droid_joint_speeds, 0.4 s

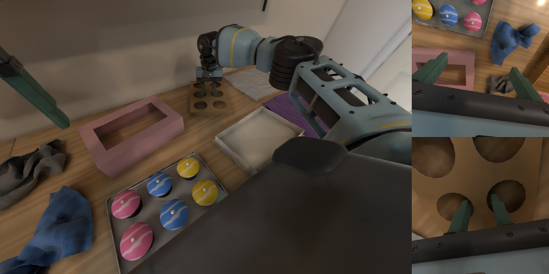R joints 126 35 -105 47 -78 84 -139, 668 -392 22, 0 1 -100, 51 86 1, 38. L joints 153 28 -87 101 123 -102 77, 421 99 271, 0 0 -100, 0 100 0, 110. Torso joints 361. Base. Head -35 50. Camera 193 -44 397, 53 -37 -77, -57 -82 0

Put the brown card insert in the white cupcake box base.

[0.00, 0.00, 0.00, 0.00, 0.00, 0.00, 0.00, 0.71, 0.00, 0.00, 0.00, 0.00, 0.00, 0.00, 0.00, 0.00, 0.000, 0.000, 0.000, 0.000, 0.00, 0.00]
